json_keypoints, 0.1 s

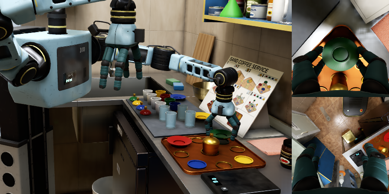R 423 -267 334, 0 0 -100, 0 100 0, 112, tips 19 -66 131, 19 66 131, -19 66 131, -19 -66 131. L 600 252 39, 1 7 -100, 99 -11 0, 79, tips 19 47 131, 19 -48 131, -19 -45 131, -19 48 131. Base. Camera 786 -1048 526, -34 90 -27, 93 37 3
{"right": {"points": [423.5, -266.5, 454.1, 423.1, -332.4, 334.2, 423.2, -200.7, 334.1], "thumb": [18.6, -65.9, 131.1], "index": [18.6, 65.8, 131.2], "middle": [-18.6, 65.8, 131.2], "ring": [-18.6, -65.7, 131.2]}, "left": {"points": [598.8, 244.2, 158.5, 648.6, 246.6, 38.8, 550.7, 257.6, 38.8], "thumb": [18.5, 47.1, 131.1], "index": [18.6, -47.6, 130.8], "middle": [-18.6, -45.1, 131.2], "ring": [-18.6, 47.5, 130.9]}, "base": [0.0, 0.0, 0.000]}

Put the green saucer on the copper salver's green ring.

{"right": {"points": [423.0, -266.2, 454.3, 422.7, -332.2, 334.4, 422.9, -200.5, 334.2], "thumb": [18.6, -65.8, 131.2], "index": [18.6, 65.7, 131.2], "middle": [-18.6, 65.7, 131.2]}, "left": {"points": [597.4, 243.0, 153.2, 641.9, 247.7, 34.3, 558.6, 257.1, 33.0], "thumb": [18.3, 38.6, 131.4], "index": [18.6, -32.7, 130.9], "middle": [-18.6, -31.6, 131.2], "ring": [-18.6, 33.9, 131.1]}, "base": [0.0, -0.1, 0.000]}
